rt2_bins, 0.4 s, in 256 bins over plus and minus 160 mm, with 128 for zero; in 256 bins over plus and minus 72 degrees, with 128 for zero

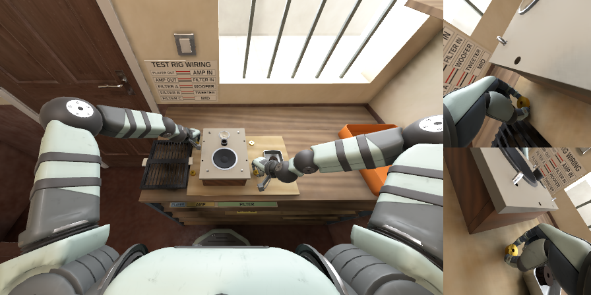R 416 -155 27, 0 0 -100, 91 42 0, 10, tips 13 23 104, 13 55 105, 6 37 58, -8 34 52. L 578 129 27, -1 1 -100, -94 33 1, 10, tips 12 -23 104, 13 -55 105, 6 -37 57, -8 -34 52. Base. Head 0 55. Camera 127 -1 637, 57 0 -82, 0 -100 0

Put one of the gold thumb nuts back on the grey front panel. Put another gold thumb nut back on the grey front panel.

0 128 128 182 128 128 128 255 128 128 128 128 128 128 128 128 127 128 128 127 129 128 179 128 128 128 255 128 128 128 128 129 127 128 128 126 128 128 127 128 128 128 128 128
